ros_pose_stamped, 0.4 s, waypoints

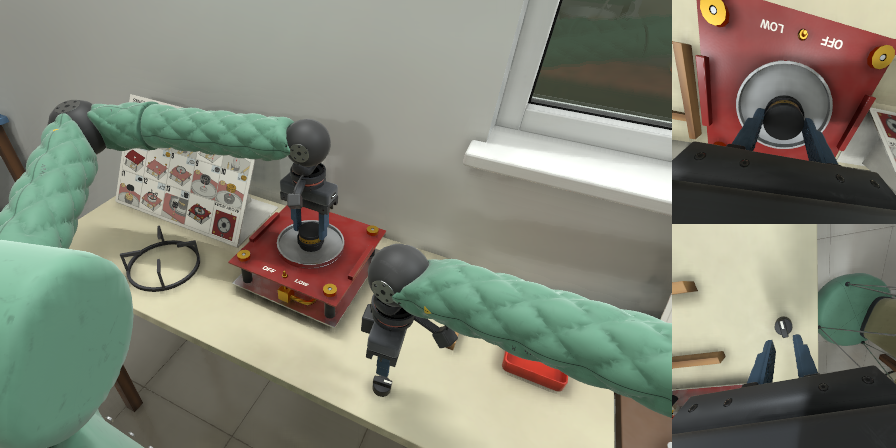R 506 -80 90, 0 0 -100, -94 -33 0, 26. L 640 219 135, 0 0 -100, -22 98 0, 53. Base. Camera 121 -279 731, 60 49 -63, 64 -76 2
right_pose: {position: {x: 0.5058, y: -0.0803, z: 0.0898}, orientation: {x: -0.815, y: 0.579, z: 0.000, w: 0.000}}
right_gripper: {position: 0.0257}
left_pose: {position: {x: 0.6399, y: 0.2186, z: 0.1349}, orientation: {x: -0.109, y: 0.994, z: -0.002, w: 0.002}}
left_gripper: {position: 0.0530}
base: {forward: 0.0000, left: 0.0000, turn_left: 0.000}

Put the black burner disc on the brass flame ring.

right_pose: {position: {x: 0.5054, y: -0.0802, z: 0.0902}, orientation: {x: -0.817, y: 0.576, z: -0.002, w: -0.001}}
left_pose: {position: {x: 0.6396, y: 0.2192, z: 0.1351}, orientation: {x: -0.109, y: 0.994, z: 0.003, w: -0.003}}
left_gripper: {position: 0.0720}
base: {forward: 0.0000, left: 0.0001, turn_left: 0.001}
